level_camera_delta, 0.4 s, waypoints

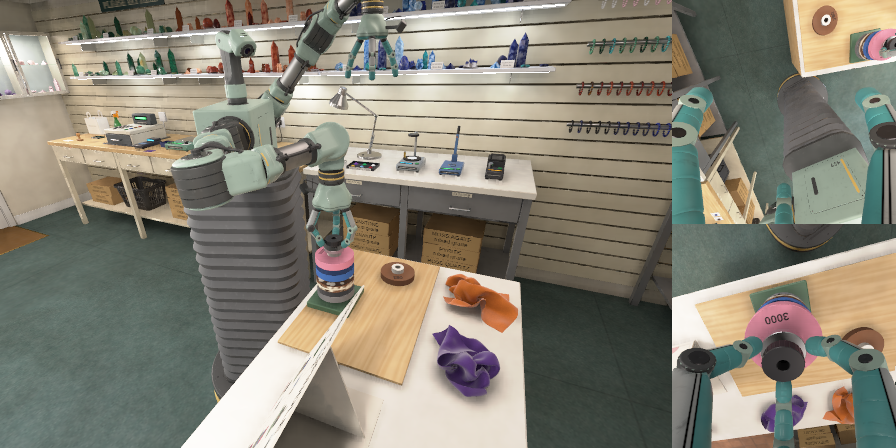R -19 406 744, 0 100 0, 93 0 38, 49, tips 0 -33 147, 28 16 147, -28 16 146. L 103 47 1089, 0 100 0, -8 0 -100, 142, tips 0 82 147, 71 -41 147, -71 -41 147. Base. Camera 604, -1 44 90, 100 3 0

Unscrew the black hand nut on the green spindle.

R500500500500497500481t500509500i492495499m507496500 L500500500500500500500
